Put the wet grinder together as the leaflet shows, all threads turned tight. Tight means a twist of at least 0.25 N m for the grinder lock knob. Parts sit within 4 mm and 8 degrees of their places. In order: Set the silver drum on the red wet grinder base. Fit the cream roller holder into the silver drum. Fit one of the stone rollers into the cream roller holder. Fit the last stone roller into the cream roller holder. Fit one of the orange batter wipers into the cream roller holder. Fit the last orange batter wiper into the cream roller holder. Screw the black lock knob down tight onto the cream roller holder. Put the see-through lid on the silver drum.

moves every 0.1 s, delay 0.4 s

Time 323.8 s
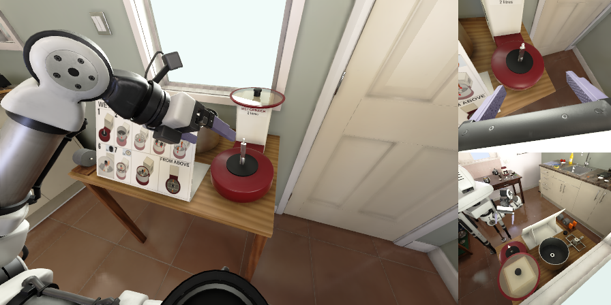C540 R491551325559570540579460453110e408574260 E488540

hold
R500499500
R500495500e500495500
R500489500e500489500
R500484500e500484500
R500481500e500481500
R500476500e500477501
R500473500e500474501
R500475500e500475500
R500477500e500476500
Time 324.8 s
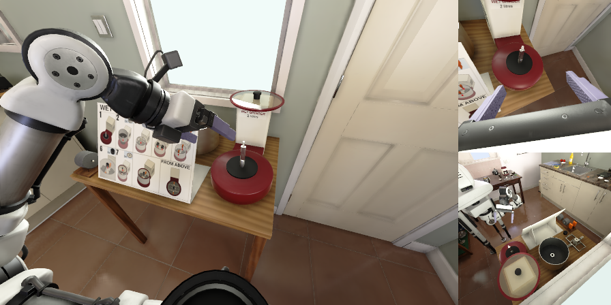C540 R491551325559570540579460453110e408574260 E488540

R500478500e500477500
R500476500e500476500
R500476500e500477500
R500479500e500479500
R500480500e500479500
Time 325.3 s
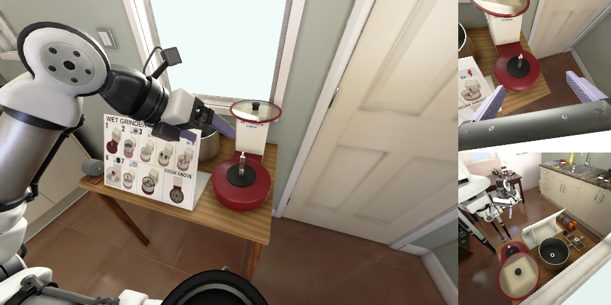C540 R491550325559570540579460453110e408573260 E488540

R500478500e500478500
R500479500e500479500
R500480500e500480500
R500479500e500479500
R500479500e500479500
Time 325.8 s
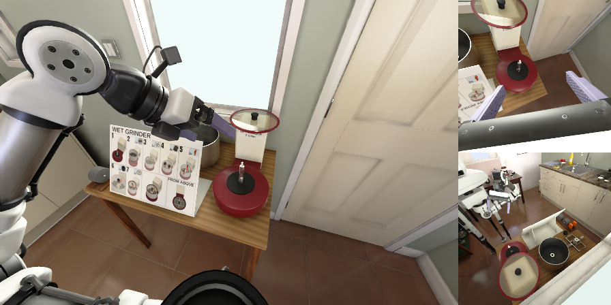C540 R491549325559570540579460453110e408573260 E488540

R501480500e500480500
R500483500e500482500
R500481500e500481500
R500480500e500480500
R500480500e500480500
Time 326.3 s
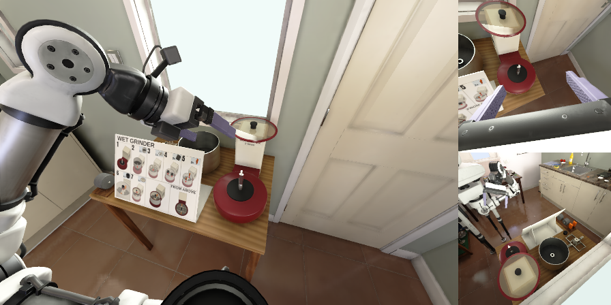C540 R491549325559570540579460453110e408573261 E488540

R500481500e500481500
R500484500e500483500
R500489500e499488498
R500494500
hold
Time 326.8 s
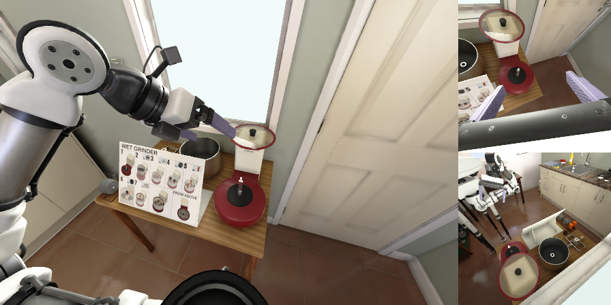C540 R491549325559570540579460453110e408573260 E488540

hold
hold
hold
R500500500 B500501499
B501504498
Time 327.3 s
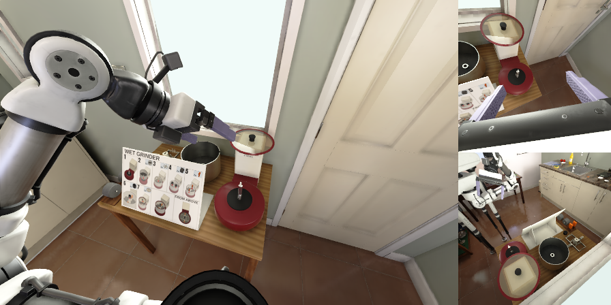C540 R491551325559570540579460453110e408574260 E488540

B502508495
B503511493
B504515490
B505519488
B506523486
B506526484
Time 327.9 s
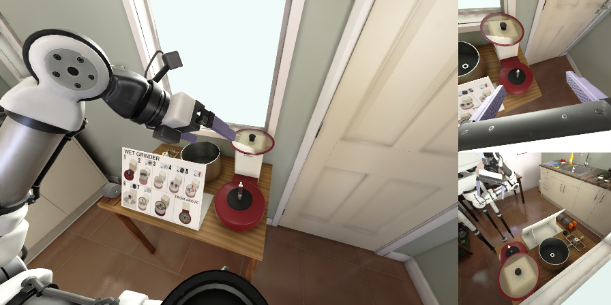C540 R491551325559571540579460453110e407574260 E488540

B507529481
B508531479
B510534478
B510537477
B510539475
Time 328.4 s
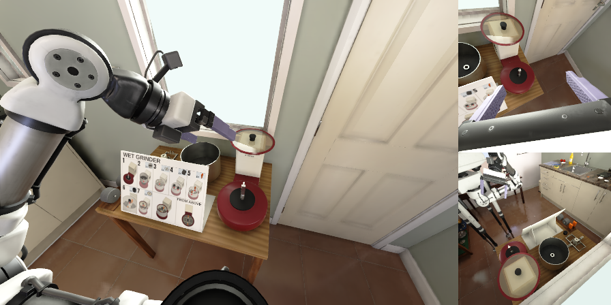C540 R491551325559570540579460453110e408574260 E488540

B511540474
B512542473
B512544472
B512545472
B512545472
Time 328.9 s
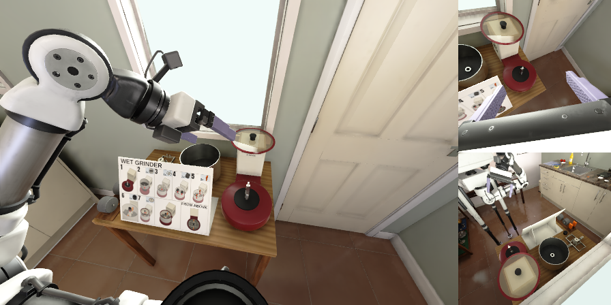C540 R491551325559570540579460453110e408574260 E488540

B512545471
B512545471
B512544471
B512544472
B512543472
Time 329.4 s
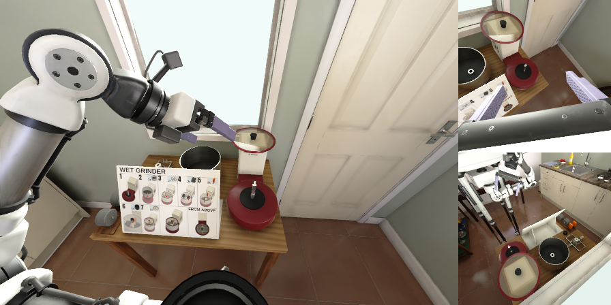C540 R491551325559570540579460453110e408574260 E488540

B511542473
B511540474
B510538476
B510535477
B509533479
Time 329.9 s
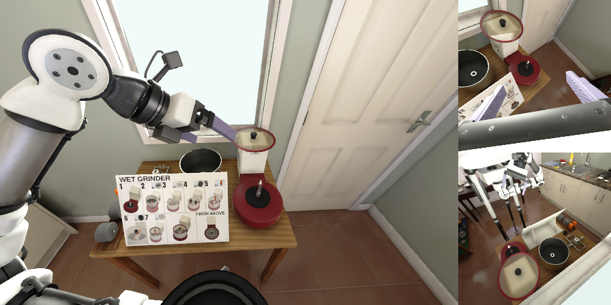C540 R491551325559570540579460453110e408574260 E488540

B508531481
B507528482
B506524484
B505521486
B504517489
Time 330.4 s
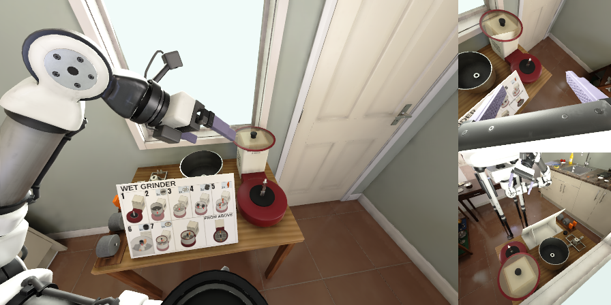C540 R491551325559570540579460453110e408574260 E488540

B504514491
B503510494
B502506496
hold
hold
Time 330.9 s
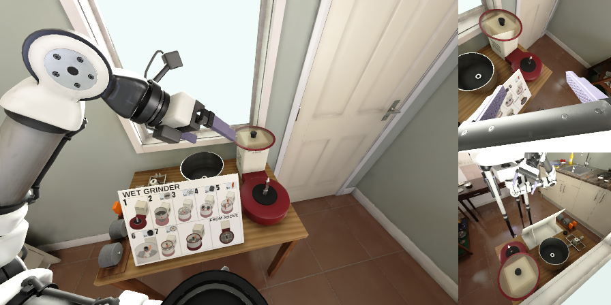C540 R491551325559570540579460453110e408574260 E488540

hold
hold
hold
E503508
E510530
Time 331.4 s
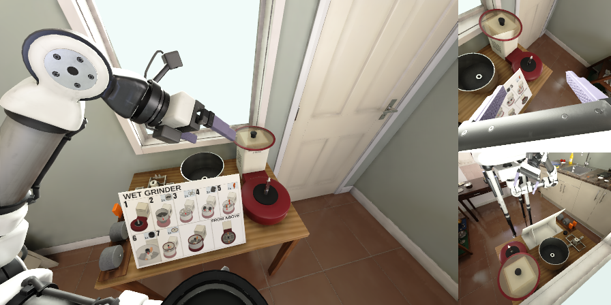C540 R491551325559570540579460453110e407574260 E488540

E518557
E523572
E520565
hold
hold
hold
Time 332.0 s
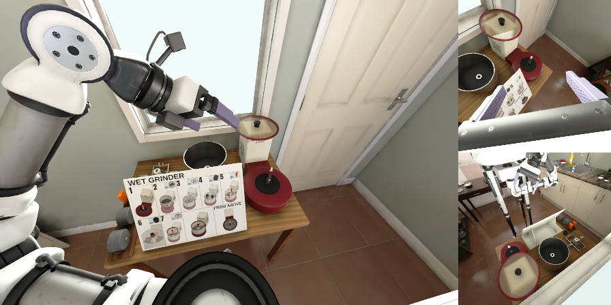C545 R494549326560570538578460451110e409572264 E490545

hold
hold
hold
hold
R500509506498501504494
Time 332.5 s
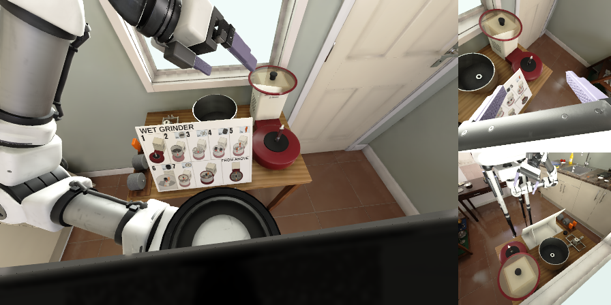C558 R500545329562570534574460446110e411568273 E494558

R501520513496502508481
R502532521493504512500
R501541526492505516467
R501545530491505518500
R500546531491505519476
R500547531491505520500
R500547531493505520486
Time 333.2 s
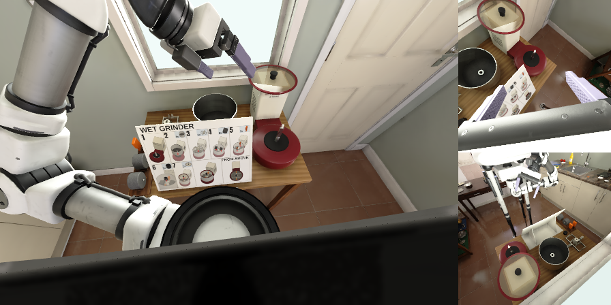C558 R501553334556578528576465446102e412566277 E494558

R499546531494505520500
R499546531494505520492
R500546531495504517500
R501546531497503513500
R502546530499502507500
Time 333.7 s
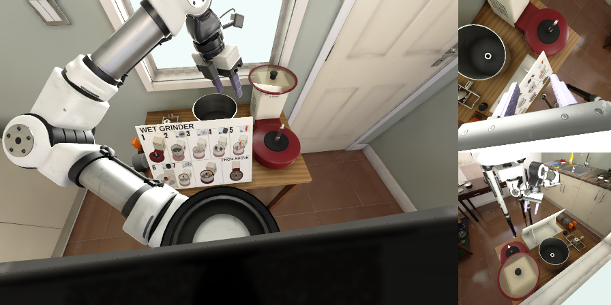C558 R501577350527596509580483442050e421558294 E494558

R504547528
R505545526e509526516
R504542523
R504538520
R503534517
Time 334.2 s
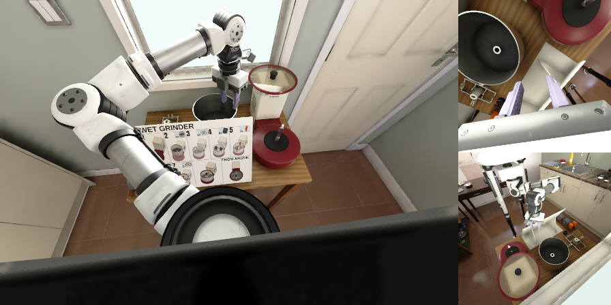C558 R501602367500600499578499437042e432558310 E494558

R503528513
R502521509
R501511504
hold
hold
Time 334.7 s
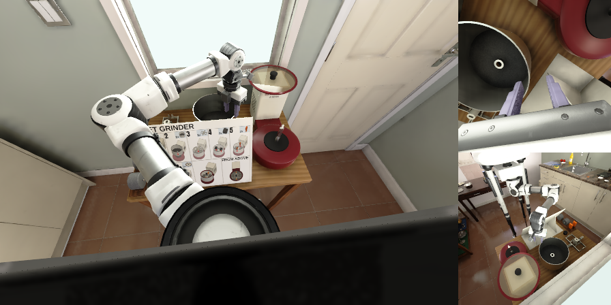C558 R503624378500600500578500437042e436570317 E494558

hold
hold
Re501489500
R500500500e502480500
Re503477500
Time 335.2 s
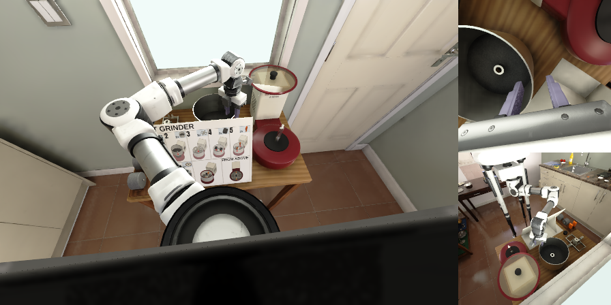C558 R503630381501600500578500437042e437573318 E494558

hold
hold
hold
R500507505
R501515508
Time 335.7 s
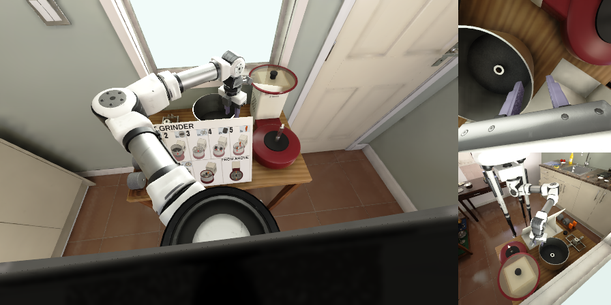C558 R503629381500600500578500437042e438566318 E494558

R501523506
R500528502
R500530500
R500530500
R501527500
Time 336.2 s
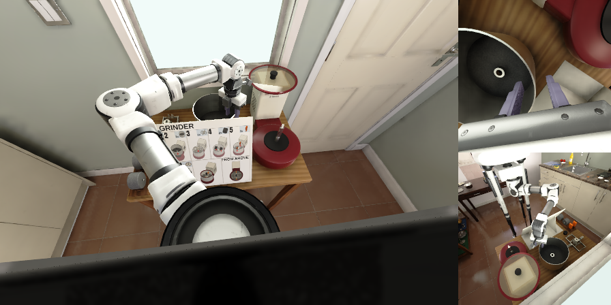C558 R504633383501600500578500437042e439566319 E494558

R501524500
R500518500
R499513500
R499507500
hold
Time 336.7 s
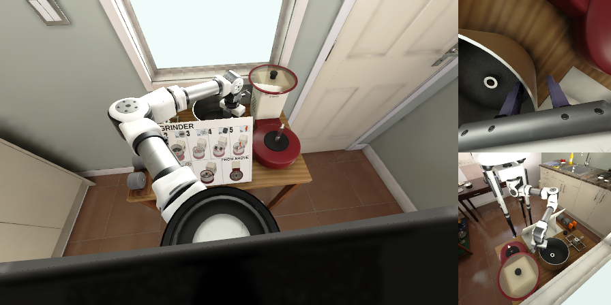C558 R504649383500600500578500437042e440574320 E494558

hold
R500500500500499500460
R500500500500499500460
R500500500500500500460
hold
hold
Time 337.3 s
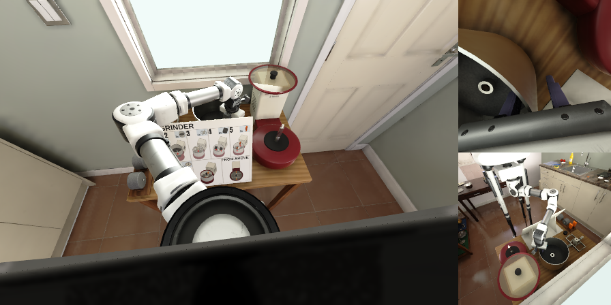C558 R504653383500600500578500437042e440577320 E494558

R500500500500500500468
hold
hold
R501498500
R501492500
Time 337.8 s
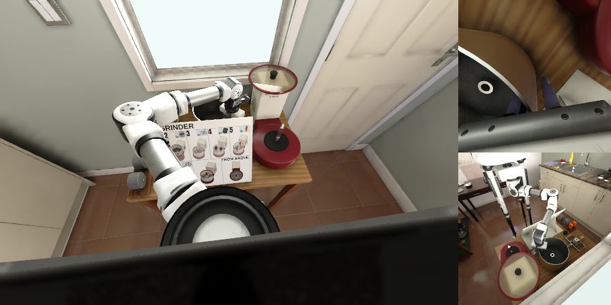C558 R504654383500600500578500438018e440577320 E494558

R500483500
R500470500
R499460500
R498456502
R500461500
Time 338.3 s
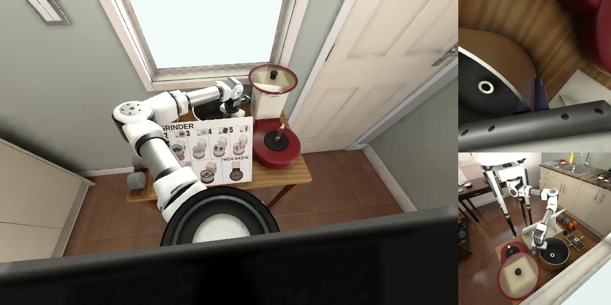C558 R504653383500600500578500437003e440576320 E494558

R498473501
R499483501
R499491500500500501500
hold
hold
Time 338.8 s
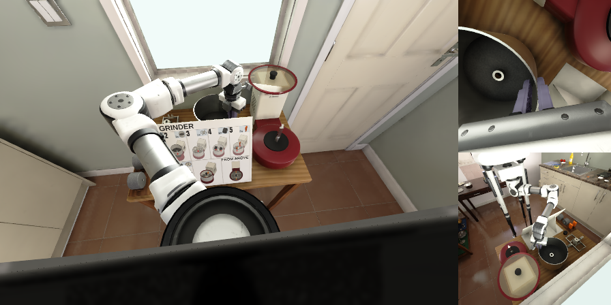C558 R504636383501600500578499438012e439568319 E494558

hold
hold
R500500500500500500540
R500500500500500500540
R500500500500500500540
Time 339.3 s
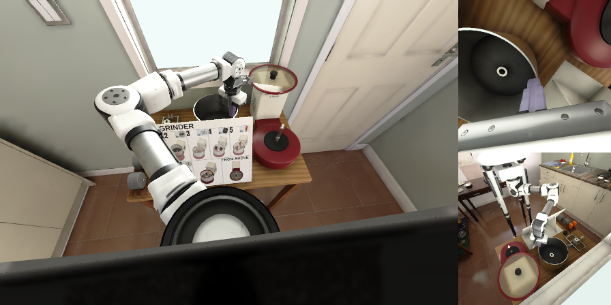C558 R504631383500600500578500438000e439565319 E494558

R500500500500500500540
R500500500500500500540
R500500500500500500527
hold
hold
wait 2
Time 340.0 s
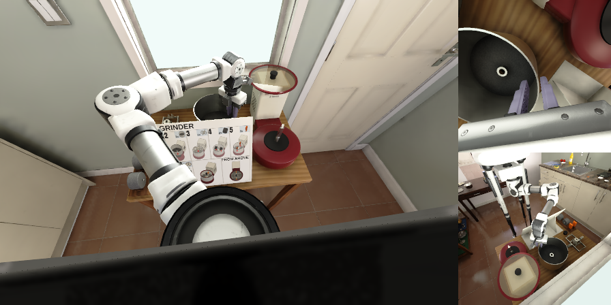C558 R504631383500600500578500438029e439565319 E494558

R502506499
R504514497
R503522498
R501526499
R500529500
R500528500
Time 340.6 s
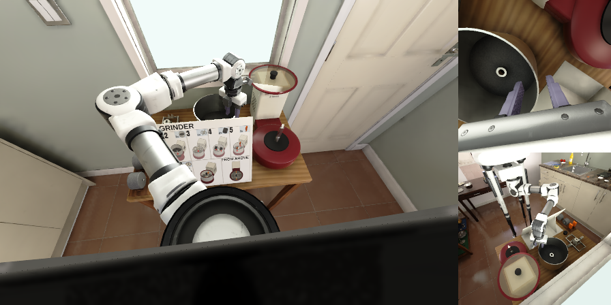C558 R504633383500600500578500437042e440565319 E494558

R500525500
R500521500
R500516500
R500512500
R500507500
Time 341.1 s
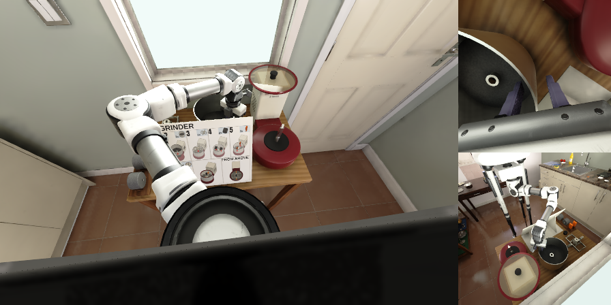C558 R505647382500600500578500437042e440572320 E494558

hold
hold
R500499500500500500460
R500500500500500500460
R500500500500500500460
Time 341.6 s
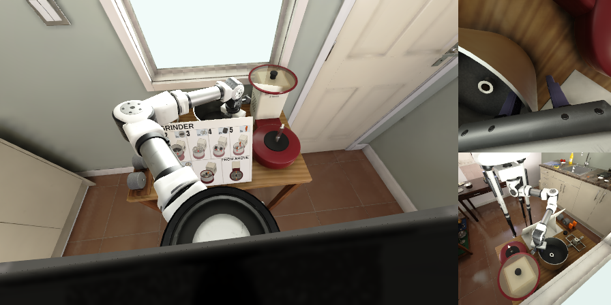C558 R505653382500600500578500437042e440576321 E494558

hold
R500500500500500500462
hold
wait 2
R500498500
R500492500
